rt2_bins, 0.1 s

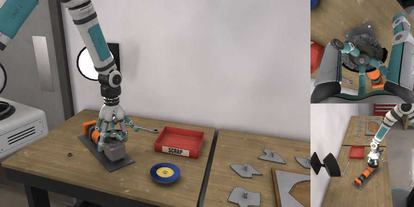R 471 -77 973, 0 0 -100, 14 99 0, 32, tips 0 -24 132, 99 -32 140, 15 19 132, -14 20 132, -101 -32 139. Base. Camera -221 -683 1480, 80 47 -37, 51 -86 0

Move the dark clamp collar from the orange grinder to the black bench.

0 128 128 136 128 128 128 227 128 128 128 128 128 128 128 128 128 128 128 128 128 128 128 128 128 128
